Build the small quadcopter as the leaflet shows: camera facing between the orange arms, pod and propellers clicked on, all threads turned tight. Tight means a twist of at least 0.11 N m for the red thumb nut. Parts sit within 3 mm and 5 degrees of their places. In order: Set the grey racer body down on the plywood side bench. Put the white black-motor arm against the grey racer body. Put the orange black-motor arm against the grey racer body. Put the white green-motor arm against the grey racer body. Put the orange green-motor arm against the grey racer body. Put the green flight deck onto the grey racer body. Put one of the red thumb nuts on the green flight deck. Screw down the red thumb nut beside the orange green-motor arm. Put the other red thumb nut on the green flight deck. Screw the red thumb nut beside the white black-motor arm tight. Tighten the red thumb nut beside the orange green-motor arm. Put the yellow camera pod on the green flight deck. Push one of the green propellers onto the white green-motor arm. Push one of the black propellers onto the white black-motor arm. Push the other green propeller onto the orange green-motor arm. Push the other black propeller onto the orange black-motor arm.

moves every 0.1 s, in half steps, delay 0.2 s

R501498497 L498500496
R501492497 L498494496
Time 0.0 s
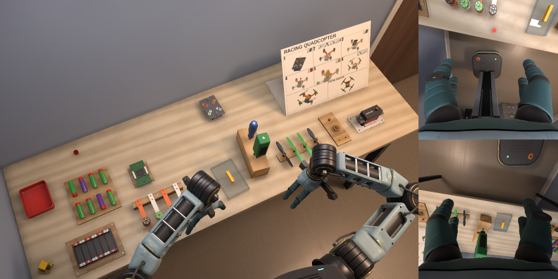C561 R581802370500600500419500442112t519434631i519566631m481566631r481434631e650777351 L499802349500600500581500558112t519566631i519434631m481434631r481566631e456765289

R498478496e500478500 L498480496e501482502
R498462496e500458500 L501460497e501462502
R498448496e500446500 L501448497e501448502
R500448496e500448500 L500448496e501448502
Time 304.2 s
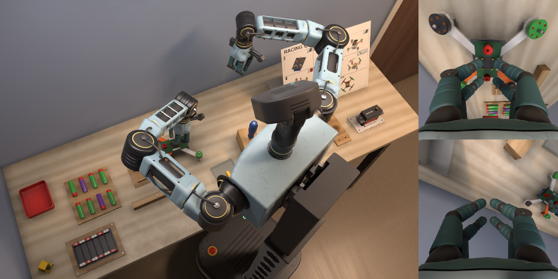C561 R535801491500600500438500422005t519489631i519510631m481510631r481489631e610761487 L473845440484598494535500406016t519516631i519484631m481484631r481516631e453759380

L425526473
L458536483
L486530493
hold
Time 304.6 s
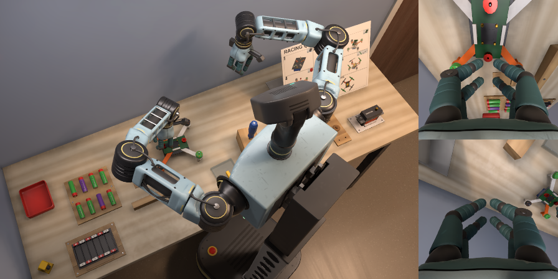C561 R535801491500600500438500422005t519489631i519510631m481510631r481489631e610762487 L459848436484599494535500406016t519516631i519484631m481484631r481516631e448760373

hold
hold
hold
L499500498t500495500i500506500m500505500r500495500
L499502498
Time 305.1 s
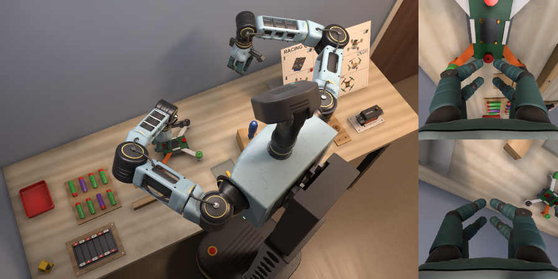C561 R535801491500600500438500422005t519489631i519510631m481510631r481489631e610761487 L459850436484598494535500406016t519516631i519484631m481484631r481516631e448761373

L499504498
L501506497t500496498i500506498m500505498r500495498
L501508497t500499500i500501500m500501500r500499500
L501510497r500499500
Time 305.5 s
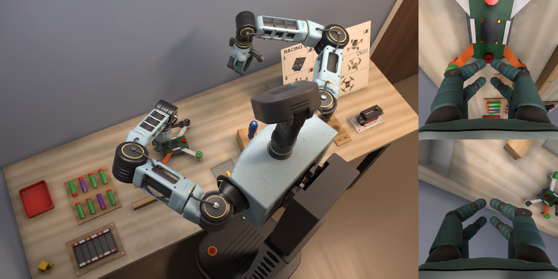C561 R535801491500600500438500422005t519489631i519510631m481510631r481489631e610762487 L459851436484598494535500406005t519511631i519490631m481489631r481511631e448762373

L499512498
L498514496
L498520496i500498500
L498524496
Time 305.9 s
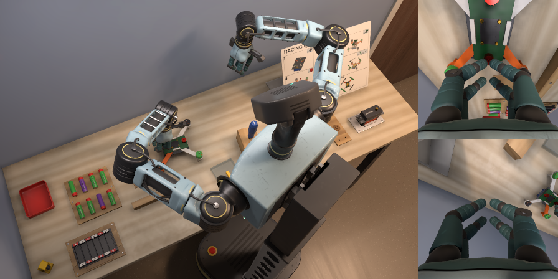C561 R535801491500600500438500422005t519489631i519510631m481510631r481489631e610761487 L459852436484599494535500406003t518510631i519491631m481489631r481510631e448762374

Li500498501
L497524499t500502501
L497524499498510501500i500499501m500502500r500499500
L496524502499522503500t500498499i500505498m500508497r500493497
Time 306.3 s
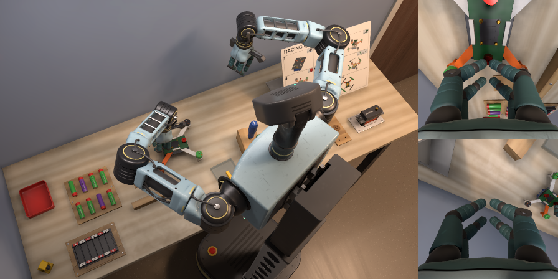C561 R535801491500600500438500422005t519489631i519510631m481510631r481489631e610761487 L459852436484599495535501406003t518509630i519490630m481489631r481510631e448763373

L497524503499540503500t500493497i500511495m500514494r500487494
L497524503499552503500t500488495i500518491m500519489r500481490
L497522503499552503500t500484493i500523488m500522487r500478487
L497522503499544503500t500482492i500525486m500524485r500476485
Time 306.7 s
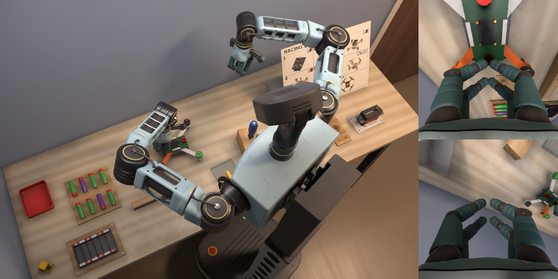C561 R535801491500600500438500422005t519489631i519510631m481510631r481489631e610762487 L459852436484599498518501402002t519509629i519491629m481494629r481506629e448763373

L498522501499528503500i500526485m500524485
Lm500524484r500476484
L499514498
L501506497
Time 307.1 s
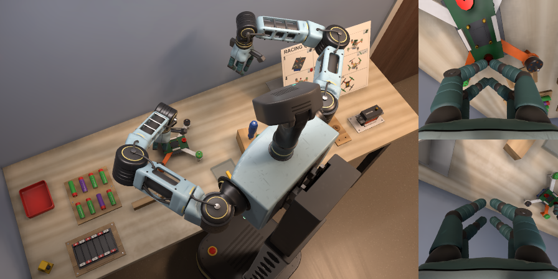C561 R535801491500600500438500422005t519489631i519510631m481510631r481489631e610762487 L459852437484599501498501400002t519509629i519491629m481495629r481505629e448762372

L501502497
L501498497
Lt500483492m500523486r500477486
Lt500484492i500523486m500521487r500479487
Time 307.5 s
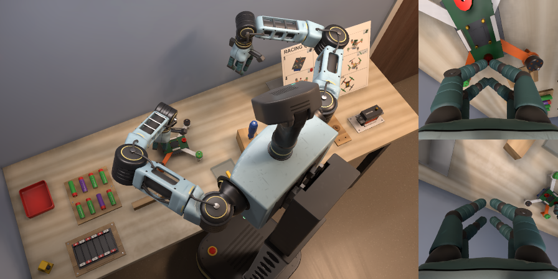C561 R535802491500600500438500422005t519489631i519510631m481510631r481489631e610762487 L459852437484599500498500400002t519509629i519491629m481495629r481505629e448762372

Lt500486493i500521488m500518489r500482489
Lt500488494i500519490m500516491r500484491
Lt500489495i500517491m500515492r500485492
Li500516492m500514493r500486493
L501498497t500491496i500514493m500512494r500488494
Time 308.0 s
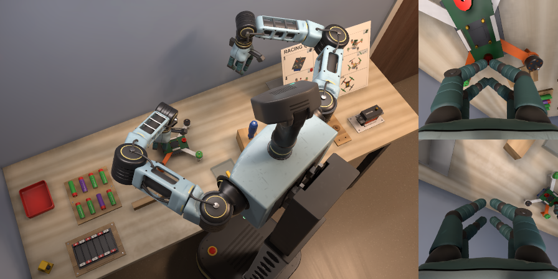C561 R535801491500600500438500422005t519489631i519510631m481510631r481489631e610761487 L459852437483598501498500400002t519509630i519491630m481495629r481505629e448762372

Lt500497499i500506497m500503498r500497498
L501494497t500504501i500496500m500493501r500507501
L501490497t500507502i500493502m500490502r500510502
L501490497t499508502i500492502e503488503
L498492496t499505501e503488503
Li500497501e503492503
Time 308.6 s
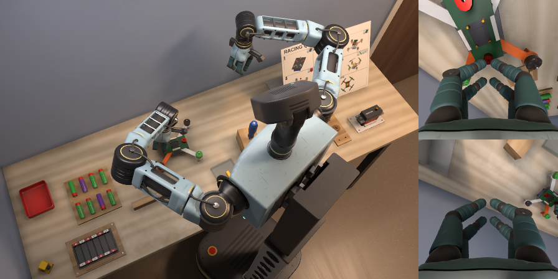C561 R535801491500600500438500422005t519489631i519510631m481510631r481489631e610762487 L459851437483598501498500400012t519514631i519486631m481487631r481513630e448761372

L499496498i500499500
Lm500499500r500501500
hold
hold
L500498496500484500500t500494500i500505500m500505500r500495500
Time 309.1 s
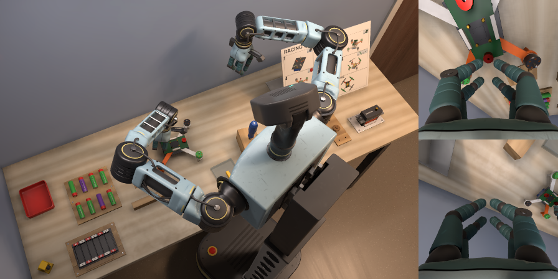C561 R535801491500600500438500422005t519489631i519510631m481510631r481489631e610763487 L459850437483598501498500400017t518516631i519484631m481484631r481516631e448759373

L499500494500468500500
L501500491500456500500i500505500
L501500491500456500500t500496498i500506498m500506498r500495498
L501500493500468500500t500499500i500502500m500501500r500499500
L502500495500482500500
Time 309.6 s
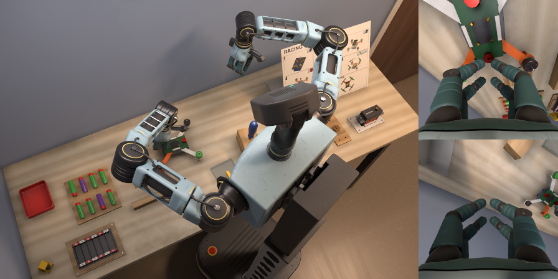C561 R535801491500600500438500422005t519489631i519510631m481510631r481489631e610763487 L459850437483599498515500401006t518511631i519488631m481489631r481511631e448760373

L501504497
L501506497
L501508497
L500510496
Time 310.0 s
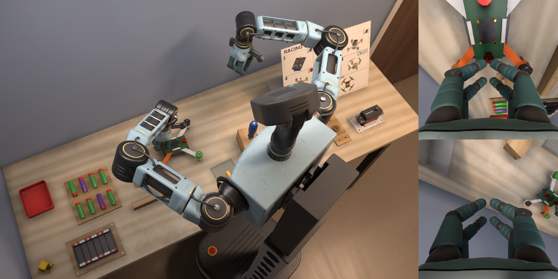C561 R535801491500600500438500422005t519489631i519510631m481510631r481489631e610763487 L459851436483598495526500403004t518510631i519490631m481490631r481511631e449761374

L498512496
L498514496
L498520496t501501500
L497524497
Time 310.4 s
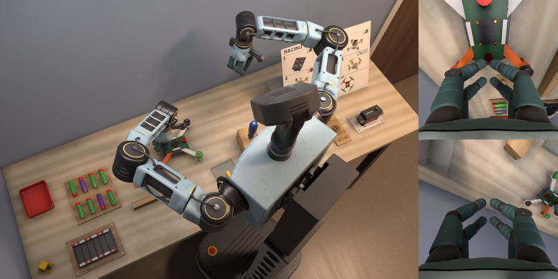C561 R535801491500600500438500422005t519489631i519510631m481510631r481489631e610763487 L459852436483599496526500403004t518510631i519490631m481490631r481511631e449761374

L497524497
L497524497
L497524499499510503500t501499500i500504499m500505498r500495498
L498524501499522503500t501494498i500511496m500512495r500488495
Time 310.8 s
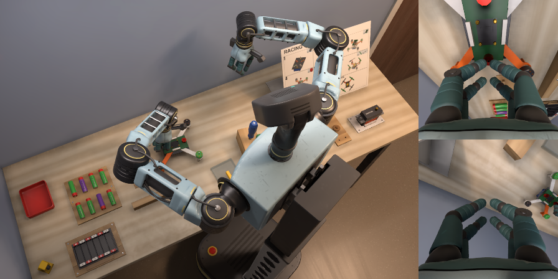C561 R535801491500600500438500422005t519489631i519510631m481510631r481489631e609763487 L459852436484599496526501403004t518510630i519490630m481490631r481511631e449762374

L497524503499540503500t500489495i500518491m500519490r500481490
L497524503499552503500t500485493i500524487m500522487r500478487
L497522503499552503500t500485493i500524487m500522487r500478487
L499522503499544503500t500483492i500525485m500523485r500477485
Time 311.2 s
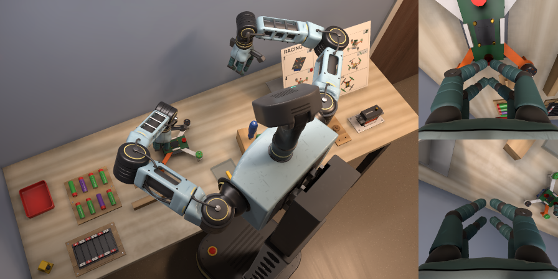C561 R535801491500600500438500422005t519489631i519510631m481510631r481489631e609763487 L459852437484599499512501401001t519509629i519492629m481495629r481506629e448762373

L498522501499528503500i500526484m500524484r500476485
Li500527484
L498514496
L500506496
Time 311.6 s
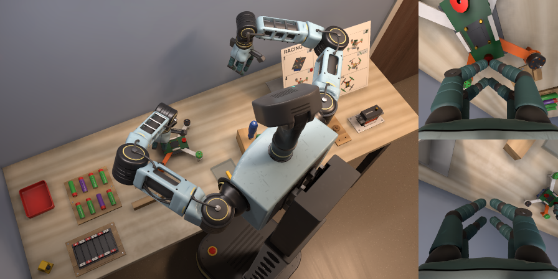C561 R535801491500600500438500422005t519489631i519510631m481510631r481489631e609763487 L459852438484599502489501401001t519509629i519492629m481495629r481505629e448762373

L500502496
L500498496
hold
L500498496i500526485m500523486r500477486
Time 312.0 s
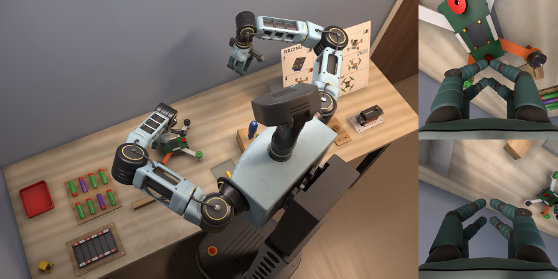C561 R535802491500600500438500422005t519489631i519510631m481510631r481489631e609763487 L459852438484599502488500401001t519509629i519492629m481495629r481505629e448761372

Lt499484493i500524486m500522487r500479487
Lt499485493i500523487m500520488r500480488
Lt499487494i500521488m500518489r500482490
Lt499489495i500519490m500516491r500485492
